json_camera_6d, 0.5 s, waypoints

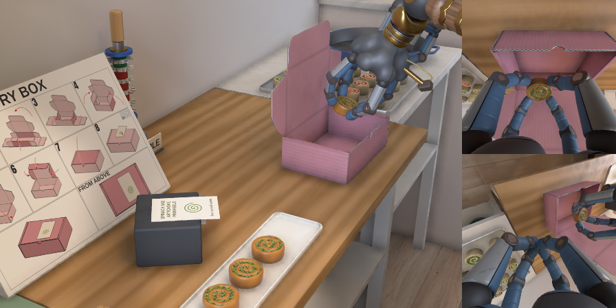R 381 -216 1572, -48 87 13, -88 -46 -16, 6, tips 0 -14 176, 7 -1 176, -2 11 176, -9 -2 175. L 257 -114 1444, -42 66 62, 13 72 -68, 50, tips 0 36 178, 36 0 178, 0 -34 179, -35 1 179. Base. Camera 647, -1 -90 -43
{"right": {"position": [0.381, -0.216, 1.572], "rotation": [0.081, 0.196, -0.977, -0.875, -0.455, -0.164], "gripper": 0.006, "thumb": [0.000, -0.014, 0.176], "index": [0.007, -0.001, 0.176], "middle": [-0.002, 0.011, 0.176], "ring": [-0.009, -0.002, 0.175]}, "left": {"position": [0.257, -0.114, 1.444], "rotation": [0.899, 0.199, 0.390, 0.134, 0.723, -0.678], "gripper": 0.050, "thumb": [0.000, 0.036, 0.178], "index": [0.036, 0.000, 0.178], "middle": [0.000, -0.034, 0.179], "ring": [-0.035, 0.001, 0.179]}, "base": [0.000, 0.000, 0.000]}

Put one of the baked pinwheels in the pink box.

{"right": {"position": [0.380, -0.216, 1.571], "rotation": [0.082, 0.196, -0.977, -0.875, -0.455, -0.165], "gripper": 0.007, "thumb": [0.000, -0.016, 0.177], "index": [0.009, -0.002, 0.177], "middle": [-0.002, 0.012, 0.177], "ring": [-0.011, -0.002, 0.176]}, "left": {"position": [0.256, -0.111, 1.453], "rotation": [0.895, 0.207, 0.396, 0.128, 0.730, -0.672], "gripper": 0.035, "thumb": [0.000, 0.031, 0.176], "index": [0.029, -0.001, 0.175], "middle": [0.000, -0.026, 0.176], "ring": [-0.027, 0.000, 0.176]}, "base": [0.000, 0.000, 0.000]}
